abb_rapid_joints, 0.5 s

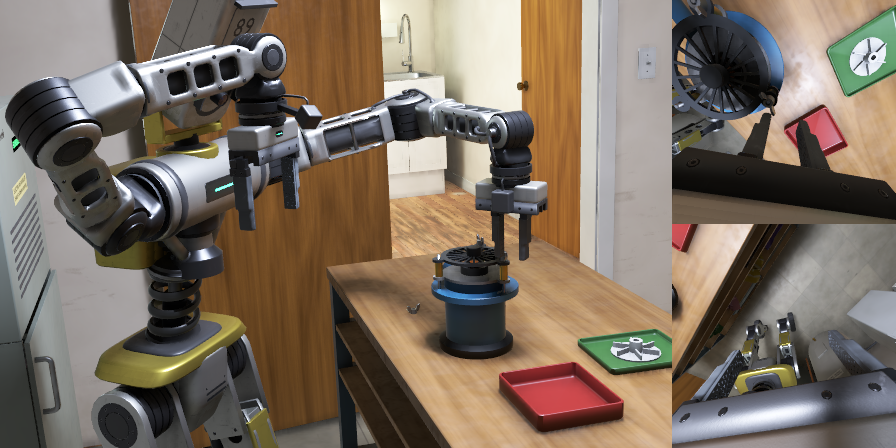R joints 144 48 -104 119 -47 97 -111, 295 -170 1224, 0 0 -100, 0 -100 0, 110. L joints 104 39 -102 78 -78 89 119, 525 231 1064, 0 0 -100, 99 -15 0, 34. Torso joints 461. Base. Camera 894 -1154 1497, -44 86 -25, 90 44 -6
T_ROB_R: MoveAbsJ [143.5,48.2,-104.0,119.0,-46.6,97.0,-110.9], vmax, fine, tool0;
T_ROB_R: g_MoveTo 110.0;
T_ROB_L: MoveAbsJ [104.5,38.9,-102.2,78.5,-78.3,89.4,119.4], vmax, fine, tool0;
T_ROB_L: g_MoveTo 33.8;
Set_torso [461.3];
Set_base [0.0,0.0,0.0];

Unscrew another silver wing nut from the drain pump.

T_ROB_L: MoveAbsJ [103.9,40.4,-102.1,73.2,-79.0,89.9,112.8], vmax, fine, tool0;
T_ROB_L: g_MoveTo 33.5;
